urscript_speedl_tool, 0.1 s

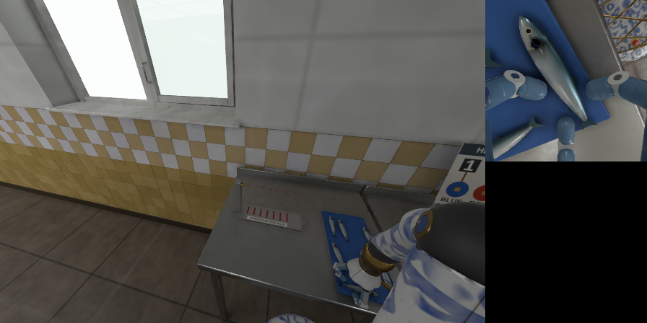R 391 691 244, 0 100 0, -96 0 -28, 42, tips 0 -29 132, 25 15 132, -25 15 132. Base. Camera 1579, 0 54 84, 100 0 0

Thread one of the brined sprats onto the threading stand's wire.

speedl(in_tool([0.000, 0.000, 0.000, 0.00, 0.00, 0.00]), a=5)
rq_move(191)
set_thumb([0.000, 0.057, -0.005])
set_index([-0.036, -0.016, 0.001])
set_middle([0.037, -0.017, 0.001])
set_base([0.000, 0.000, 0.00])
